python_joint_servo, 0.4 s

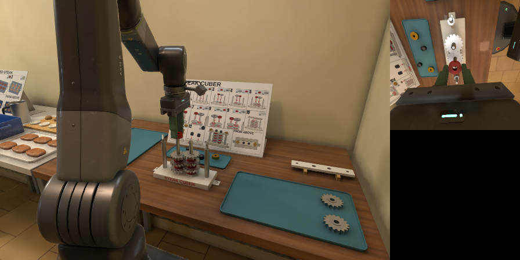R joints -18 22 99 0 59 -73, 458 61 162, 0 0 -100, -100 -1 0, 32. Torso joints 414. Base. Camera -153 -271 443, 85 37 -37, 40 -92 -1
arm.servo_j([-0.315, 0.380, 1.729, -0.002, 1.030, -1.266])
arm.gripper.move(0.032)
torso.move(0.414)
base.move(0.000, 0.000, 0.000)

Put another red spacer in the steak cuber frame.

arm.servo_j([-0.316, 0.448, 1.776, -0.003, 0.915, -1.264])
arm.gripper.move(0.020)
